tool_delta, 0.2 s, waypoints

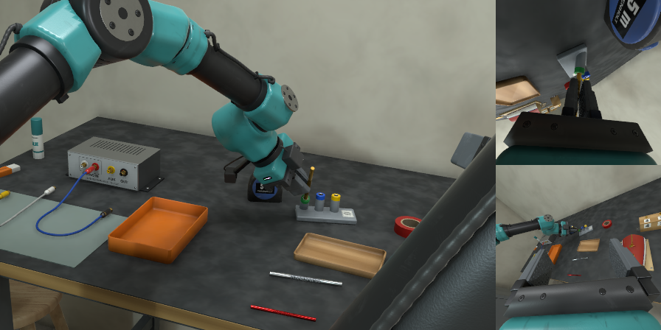R 308 240 636, -11 18 98, 93 37 4, 94. L 132 468 1079, 66 71 25, 23 -50 83, 7. Camera 1343, 2 37 93, 100 -7 0

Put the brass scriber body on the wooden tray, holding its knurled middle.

L486501484500500499493
